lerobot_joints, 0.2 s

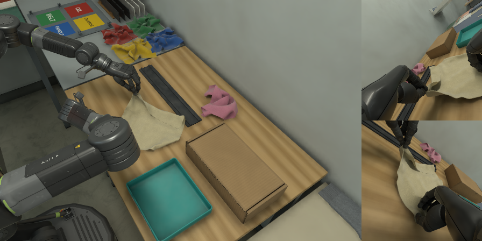R joints 102 9 -113 113 55 -88 125, 427 6 14, 4 -1 -100, 96 -26 4, 14, tips 16 36 122, 21 63 124, 4 66 124, -13 64 122, -28 66 109. L joints 94 53 -102 100 96 -16 -9, 563 125 85, 28 -32 -90, -58 69 -43, 0, tips 13 -48 123, 22 -51 126, 5 -52 127, -13 -47 122, -27 -49 109. Torso joints 257. Base. Camera 278 -651 841, 36 55 -76, 84 -55 0
{"right_j1.pos": 102.4, "right_j2.pos": 9.0, "right_j3.pos": -112.9, "right_j4.pos": 113.1, "right_j5.pos": 55.0, "right_j6.pos": -88.1, "right_j7.pos": 125.4, "right_grip.pos": 14, "right_thumb_x.pos": 15.6, "right_thumb_y.pos": 35.6, "right_thumb_z.pos": 121.6, "right_index_x.pos": 20.7, "right_index_y.pos": 62.9, "right_index_z.pos": 124.0, "right_middle_x.pos": 3.9, "right_middle_y.pos": 65.8, "right_middle_z.pos": 124.1, "right_ring_x.pos": -12.7, "right_ring_y.pos": 64.1, "right_ring_z.pos": 121.5, "right_little_x.pos": -28.0, "right_little_y.pos": 65.8, "right_little_z.pos": 109.1, "left_j1.pos": 94.3, "left_j2.pos": 53.0, "left_j3.pos": -102.2, "left_j4.pos": 100.2, "left_j5.pos": 95.7, "left_j6.pos": -16.1, "left_j7.pos": -8.8, "left_grip.pos": 0, "left_thumb_x.pos": 12.8, "left_thumb_y.pos": -47.9, "left_thumb_z.pos": 122.8, "left_index_x.pos": 21.8, "left_index_y.pos": -51.4, "left_index_z.pos": 126.0, "left_middle_x.pos": 5.0, "left_middle_y.pos": -52.2, "left_middle_z.pos": 127.0, "left_ring_x.pos": -12.6, "left_ring_y.pos": -47.0, "left_ring_z.pos": 121.8, "left_little_x.pos": -27.2, "left_little_y.pos": -48.6, "left_little_z.pos": 109.2, "t1.pos": 256.8, "forward.pos": 0.0, "left.pos": 0.0, "turn_left.pos": 0.0}

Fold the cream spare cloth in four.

{"right_j1.pos": 102.3, "right_j2.pos": 8.6, "right_j3.pos": -113.4, "right_j4.pos": 113.4, "right_j5.pos": 54.0, "right_j6.pos": -88.6, "right_j7.pos": 126.3, "right_grip.pos": 0, "right_thumb_x.pos": 17.0, "right_thumb_y.pos": 47.3, "right_thumb_z.pos": 118.1, "right_index_x.pos": 20.6, "right_index_y.pos": 56.3, "right_index_z.pos": 122.3, "right_middle_x.pos": 3.9, "right_middle_y.pos": 60.8, "right_middle_z.pos": 123.2, "right_ring_x.pos": -12.7, "right_ring_y.pos": 61.7, "right_ring_z.pos": 121.5, "right_little_x.pos": -28.0, "right_little_y.pos": 63.6, "right_little_z.pos": 109.1, "left_j1.pos": 94.4, "left_j2.pos": 53.1, "left_j3.pos": -102.3, "left_j4.pos": 100.3, "left_j5.pos": 95.5, "left_j6.pos": -16.0, "left_j7.pos": -8.6, "left_grip.pos": 0, "left_thumb_x.pos": 18.8, "left_thumb_y.pos": -74.3, "left_thumb_z.pos": 107.9, "left_index_x.pos": 18.8, "left_index_y.pos": -30.7, "left_index_z.pos": 116.4, "left_middle_x.pos": 4.7, "left_middle_y.pos": -40.5, "left_middle_z.pos": 120.6, "left_ring_x.pos": -12.6, "left_ring_y.pos": -47.0, "left_ring_z.pos": 121.8, "left_little_x.pos": -27.3, "left_little_y.pos": -48.6, "left_little_z.pos": 109.2, "t1.pos": 256.8, "forward.pos": 0.0, "left.pos": 0.1, "turn_left.pos": 0.0}
